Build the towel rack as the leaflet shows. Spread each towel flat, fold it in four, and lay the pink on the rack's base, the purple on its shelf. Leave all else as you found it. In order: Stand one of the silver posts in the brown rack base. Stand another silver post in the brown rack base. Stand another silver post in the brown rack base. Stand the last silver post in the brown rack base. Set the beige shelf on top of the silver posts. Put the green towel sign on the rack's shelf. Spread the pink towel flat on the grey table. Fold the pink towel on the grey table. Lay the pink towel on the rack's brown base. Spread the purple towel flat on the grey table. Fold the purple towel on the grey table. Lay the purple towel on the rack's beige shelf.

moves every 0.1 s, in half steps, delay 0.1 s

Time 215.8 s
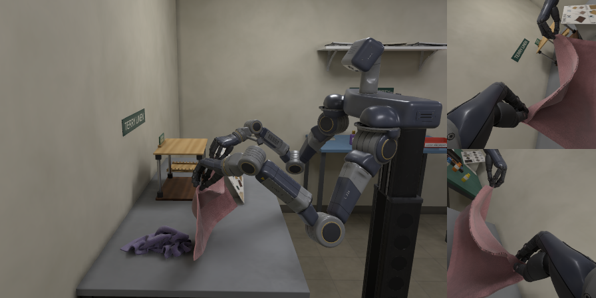C514 R490598602446584489441453434002t516536625i522553626m505552626r487548622l472549609e586614650 L483595516443581517545547424000t514458625i521452625m504446627r487453621l473451609e574619478

R477422507501488522500 L508430497508496513500
R483444506500492516500 L502448498505496509500
R486466504499496508500 L496470498
R488484501500498504500 L492486499
R488494499 L490494499
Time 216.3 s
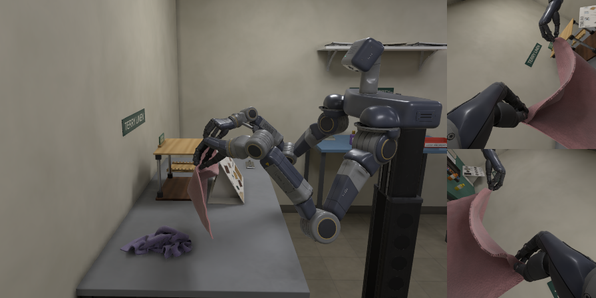C514 R484581603436575484454446430002t516536624i522553626m505552626r487548622l472549609e580608652 L482581515436575518543554428000t514458625i521452625m504446627r487453621l473451609e571615477

R490498499 L490496501500500502500
R490500499 L490500501
R490508499 L490508499500500500500
R492520501 L492520499
R492532501500500498500 L492532499500500498500
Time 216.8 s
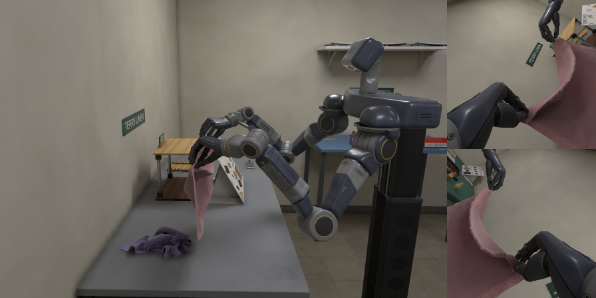C514 R480582603436575484454446430002t516536624i522553626m505552626r487548622l472549609e578607651 L479581515436575518543554428000t514458625i521452625m504446627r487453621l473451609e570615477

R494536501 L492538499
R498524500 L496524498
hold
L504498498
R504498500
